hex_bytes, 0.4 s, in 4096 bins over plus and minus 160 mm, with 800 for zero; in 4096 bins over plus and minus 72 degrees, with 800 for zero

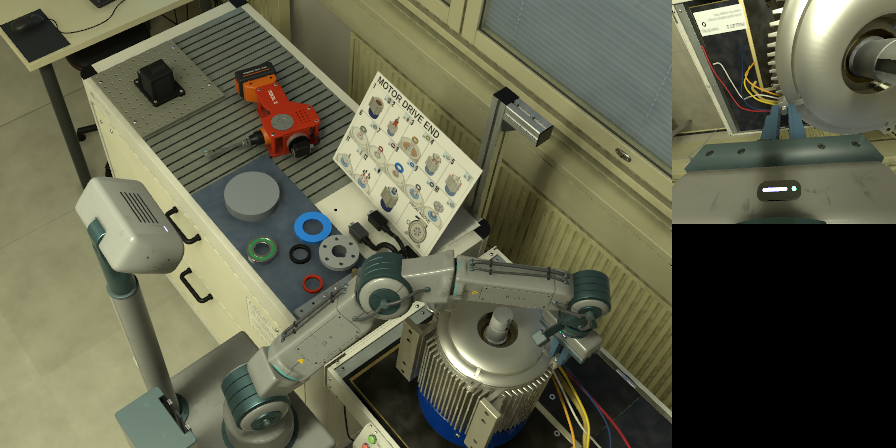R 462 1444 741, 0 100 -1, -57 1 82, 11. Base. Camera 1798, 1 81 59, 100 -2 0

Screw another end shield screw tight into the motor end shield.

8008008007FC8024CAC2E800800800
